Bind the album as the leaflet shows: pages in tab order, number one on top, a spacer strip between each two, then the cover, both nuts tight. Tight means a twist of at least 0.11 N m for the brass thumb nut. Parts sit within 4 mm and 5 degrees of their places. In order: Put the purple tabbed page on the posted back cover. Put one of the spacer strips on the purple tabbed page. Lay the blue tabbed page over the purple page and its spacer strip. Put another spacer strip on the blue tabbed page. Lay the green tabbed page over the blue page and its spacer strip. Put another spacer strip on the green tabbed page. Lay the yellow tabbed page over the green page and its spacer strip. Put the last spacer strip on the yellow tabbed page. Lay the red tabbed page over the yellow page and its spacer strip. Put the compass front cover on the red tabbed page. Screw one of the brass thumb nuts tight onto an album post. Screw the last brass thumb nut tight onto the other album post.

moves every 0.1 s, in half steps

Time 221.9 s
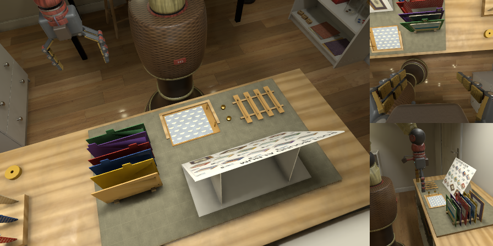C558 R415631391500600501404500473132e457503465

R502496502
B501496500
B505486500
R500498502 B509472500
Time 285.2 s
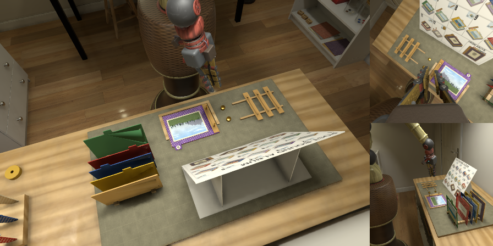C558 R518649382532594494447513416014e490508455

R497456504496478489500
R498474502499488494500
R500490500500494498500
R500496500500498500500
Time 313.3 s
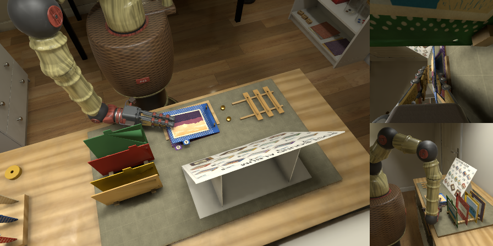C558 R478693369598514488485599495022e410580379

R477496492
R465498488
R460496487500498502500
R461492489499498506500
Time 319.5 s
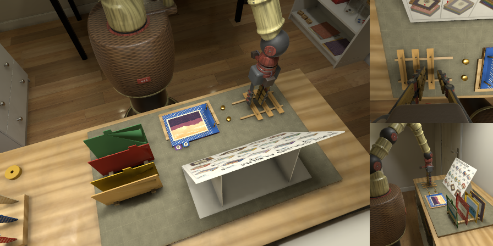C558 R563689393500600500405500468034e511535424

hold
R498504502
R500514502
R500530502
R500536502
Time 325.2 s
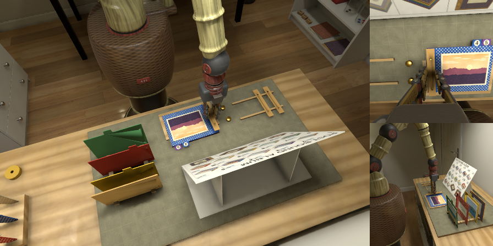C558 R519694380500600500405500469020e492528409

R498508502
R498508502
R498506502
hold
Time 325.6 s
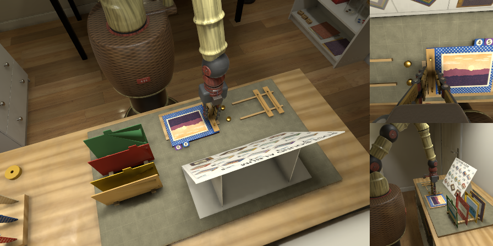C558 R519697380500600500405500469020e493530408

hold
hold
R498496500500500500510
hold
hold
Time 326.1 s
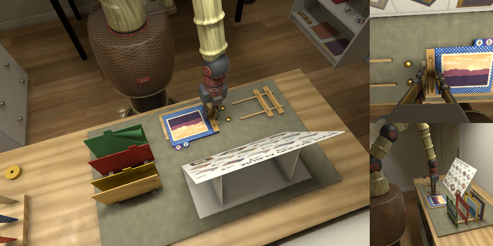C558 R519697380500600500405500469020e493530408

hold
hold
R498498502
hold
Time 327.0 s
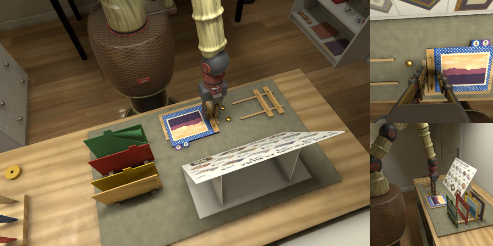C558 R518692380500600500405500468030e490527410

R455414480495480491500
R434418473494472487500
R420424466492466487500
R419424464490464486500
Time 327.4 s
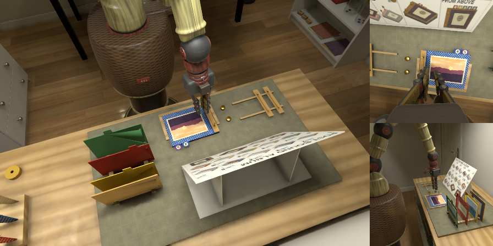C558 R507676375509599496412506453013e474514415

R418426466490462486500
R418426466492462485500
R418428466492462485500
R417426466490462486500
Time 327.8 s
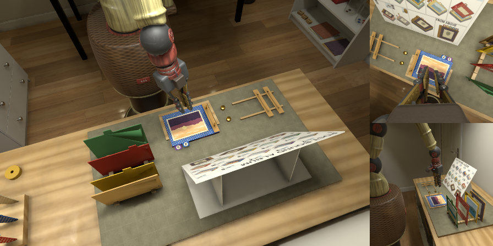C558 R491662368522597495428513432013e455505421

R418426468490462486500
R418428468492462487500
R414438467492464487500
R409450464492464487500
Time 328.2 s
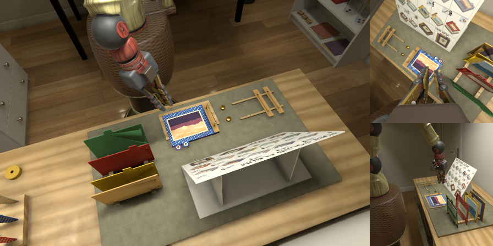C558 R475648361534594495449514415013e441501428

R400468465492464485500
R393484464492464485500
R388496465492464487500
R386500465492464487500
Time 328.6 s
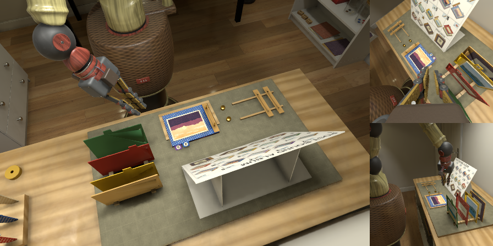C558 R455643354545589500473514405013e430503422

R388500465492466487500
R388500467492466487500
R390502467492466487500
R392506468492464487500
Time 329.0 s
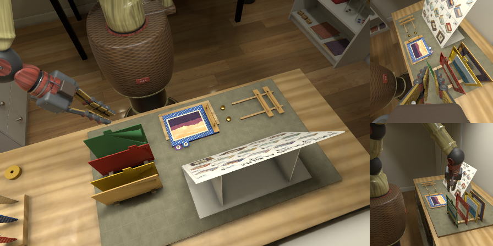C558 R433643346554584507497510401013e417511411

R398522467492466487500
R404538468492466487500
R412550471492468488500
R423550475492470488500
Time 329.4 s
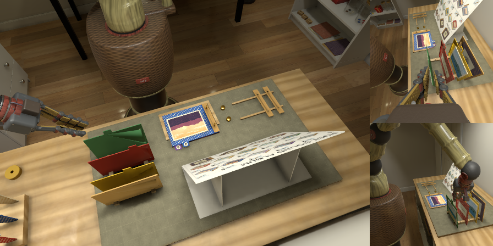C558 R413650339560578516521504402013e403525398

R446538485493478493500
R471524493497488495500
R492506499
hold
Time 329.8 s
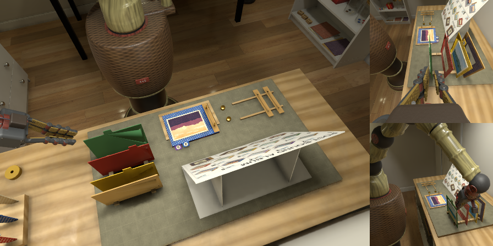C558 R405656336562576520531500405013e397533392

R502496502498500502500
hold
hold
hold
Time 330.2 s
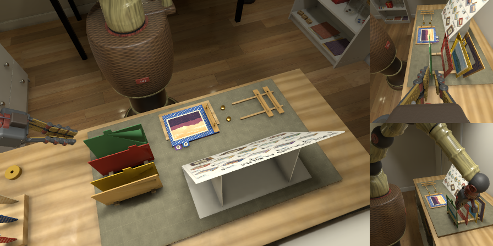C558 R404656336561576520531499405013e397533392

hold
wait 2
R504498503
R506496503
R506496503
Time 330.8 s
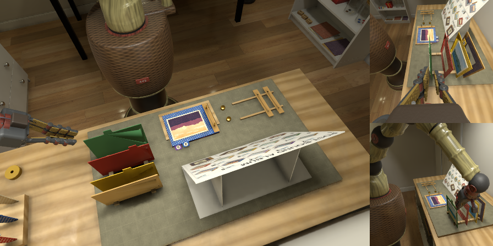C558 R405656336561576520531499405013e397533392

hold
hold
R503500505
R505504507498500500500
R509512510496500499500
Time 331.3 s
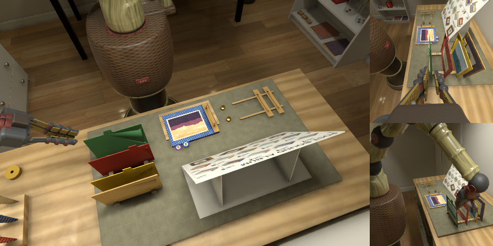C558 R405656336561576519531499405013e397533392

R512520514494500497500
R520532515494500497500
R528538515
R536542514
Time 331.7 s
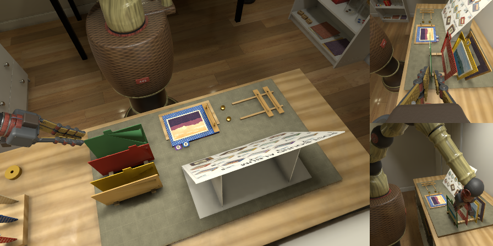C558 R409663339563576517531495405013e397534392

R538544515
R535536512
R527528509
R517516507
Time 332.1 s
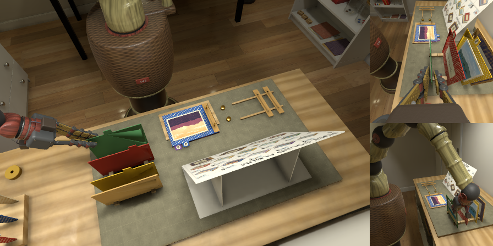C558 R415671340563576517531496405013e399537389

R509508506
hold
hold
R502496502498500500486
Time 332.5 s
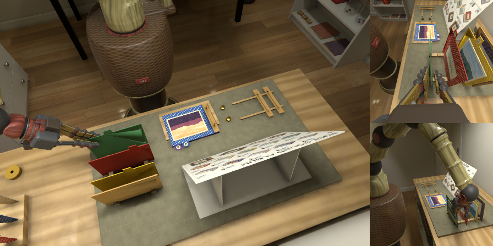C558 R416672341563576517531495405013e399538389

hold
hold
hold
hold
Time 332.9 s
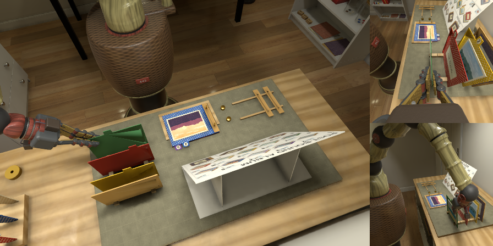C558 R416672341563576517531495405004e399537389

hold
hold
hold
hold
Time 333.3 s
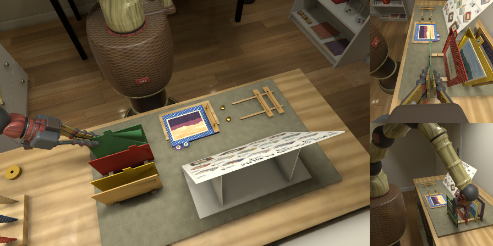C558 R416672341563576517531495405004e399538389

hold
R502492502
R502484502
R502462502
R502442502500500502500
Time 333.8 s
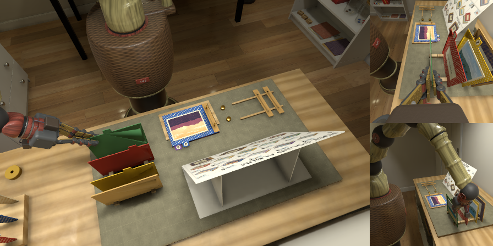C558 R417670341563576517531495405004e400536390

R503424509497500508500
R505420517496500513500
R506428527494500523500
R508438536491500531500
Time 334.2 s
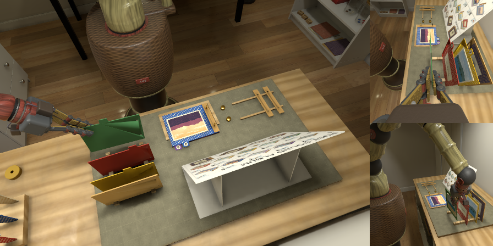C558 R417655344555582514531495405004e406522400

R509446540490500537500
R511448540489500539500
R515456541491500539500
R524464540490500537500
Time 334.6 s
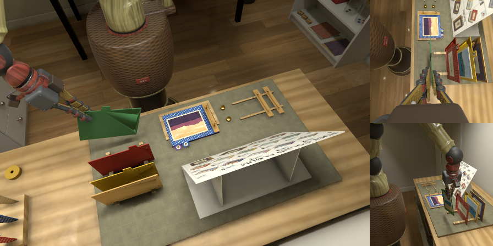C558 R419646351532594507532496405004e419507418

R535476542490500537500
R541484543490500537500
R547488548490502537500
R547488546490502537500
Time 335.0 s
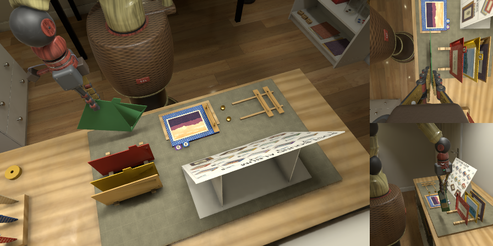C558 R426643360506600499532497405004e430500433

R547488546490500537500
R545490546490500537500
R544496540490502535500
R543504534490502535500
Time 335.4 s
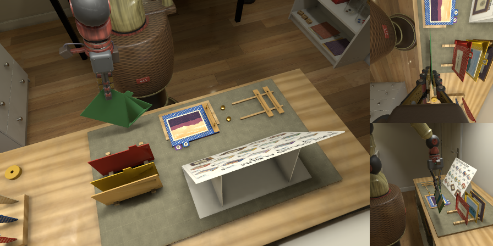C558 R435642368480598491533498406004e439497444

R542514525492502535500
R541520519490502537500
R542522517490502537500
R540522517488502536500
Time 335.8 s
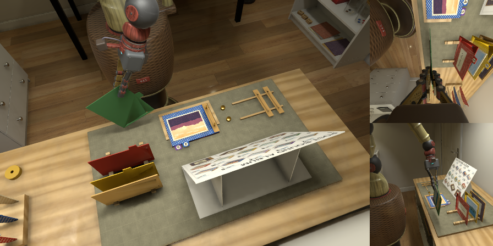C558 R444646372455588484532500405004e449501439

R539520519488502536500
R537522518490502537500
R536524516490500533500
R532528514491500529500
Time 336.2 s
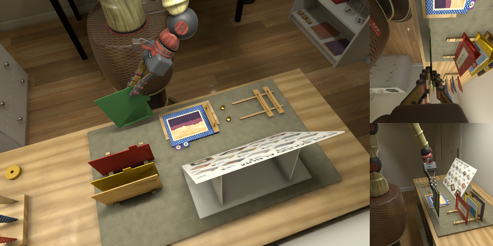C558 R452650375434572478532500405004e466509431

R520536512493500519500
R507542507496500512500
R497538504
R497528504
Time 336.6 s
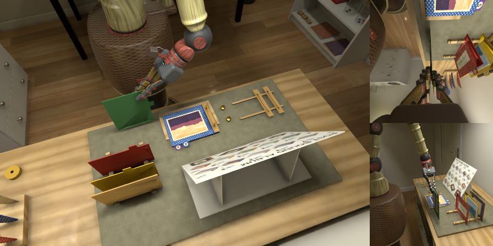C558 R455658376427564476532500405004e477518424

R497516504500500498500
R498506502500500500510
R498500500500500500508
Re525496474
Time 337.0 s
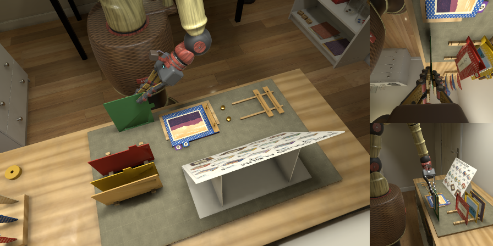C558 R455661376427564476532500405005e478520423

Re525494474
hold
hold
hold
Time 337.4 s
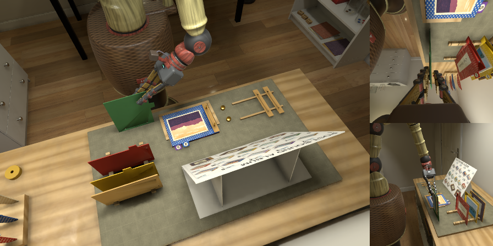C558 R455661376427564476532500405014e478520423

R498498502500500498500
R496498501501500492500
R490496500505500481500
R486494498509500471500
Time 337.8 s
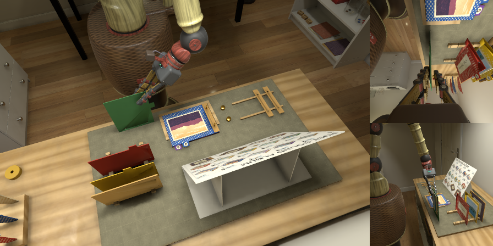C558 R455661376433571477532500405014e475518424

R483494495512500464500
R483494495513500462500
R485494495513500462500
R485494495513502462500
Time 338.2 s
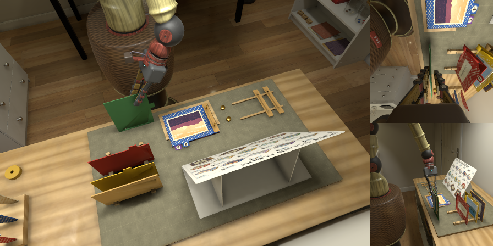C558 R452660375454587485532500405014e460509428

R484494497513502462500
R485494495513500460500
R483494495513500460500
R481494495511500461500
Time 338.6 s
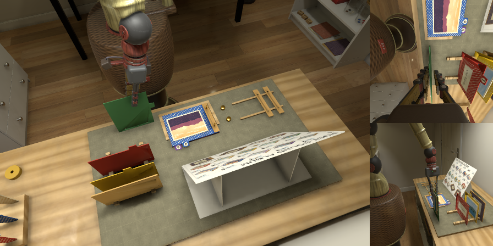C558 R449660374479598494531500405014e448504430

R481494495510500463500
R480494497512498464500
R482494497513498462500
R482494497513500462500
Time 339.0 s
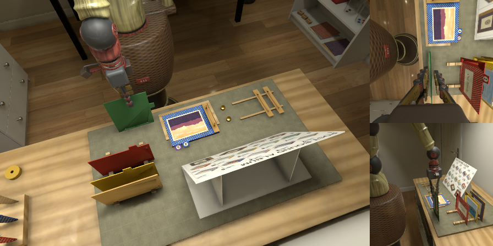C558 R446659373505600502531500405014e439502428

R484494497513500462500
R484494497513500462500
R486496498513498462500
R487494496510498465500
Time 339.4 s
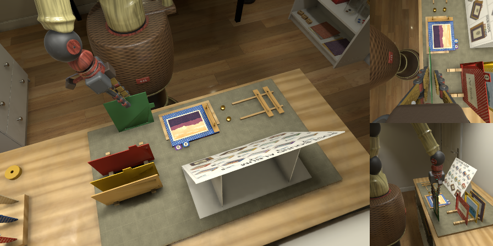C558 R443659372532594511532500405014e430505422

R490496498506500475500
R496496501504500487500
R499496504501500494500
hold
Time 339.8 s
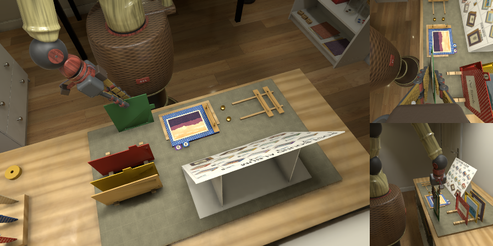C558 R442658372541590513531500405014e425508418

hold
R502498502500500502486
hold
R502498502500500500500
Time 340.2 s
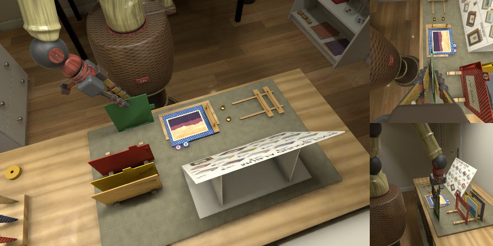C558 R442658372540591513531500405014e425508418

hold
hold
hold
hold
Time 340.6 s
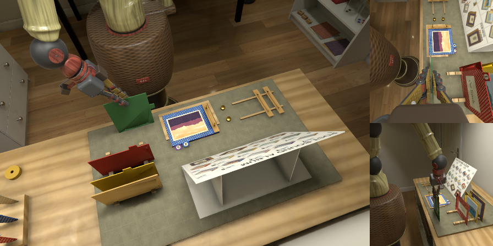C558 R442658372540591513531500405004e425508418

hold
hold
hold
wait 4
R498498502
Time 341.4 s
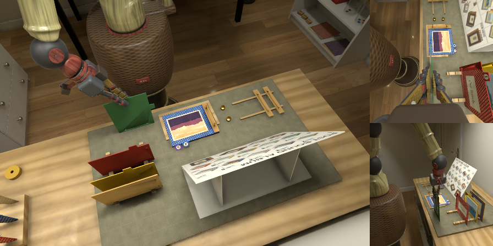C558 R442658372540591513531500405003e425508418

hold
hold
hold
R500492502
R502484502502502500500
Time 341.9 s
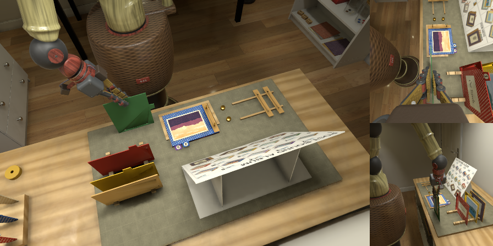C558 R442658372540591513531500405003e425508418

R506472501504506501500
R510464502506514501500
R514466498510524500500
R519474497512532498500
